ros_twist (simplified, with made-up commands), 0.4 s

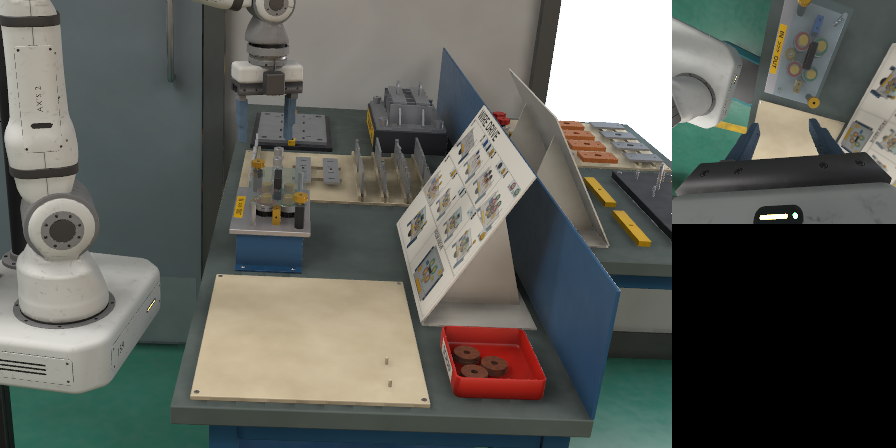R 363 161 247, 0 -1 -100, 86 50 0, 70. Base. Camera 641 -1261 685, -10 92 -38, 99 13 6

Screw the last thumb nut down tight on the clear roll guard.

finished: true
